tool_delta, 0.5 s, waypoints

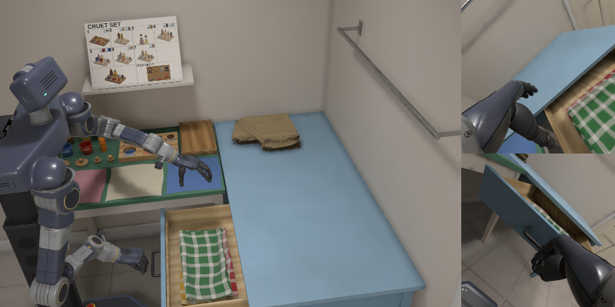R -421 1420 1287, 19 98 6, 93 -20 30, 0, tips 15 42 124, 21 51 126, 4 50 125, -13 50 122, -28 53 109. L -196 1186 1525, 20 98 -1, -98 20 3, 96, tips 15 12 123, 21 -106 124, 4 -106 125, -13 -107 122, -28 -104 102. Base. Camera 2117, -3 57 82, 100 4 0

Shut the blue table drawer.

R500500503499500501501t501503499i500497499m500499500r500500500l500500500 L500501499t500500500i500500500m500500500r500500500l500500500 B500500500
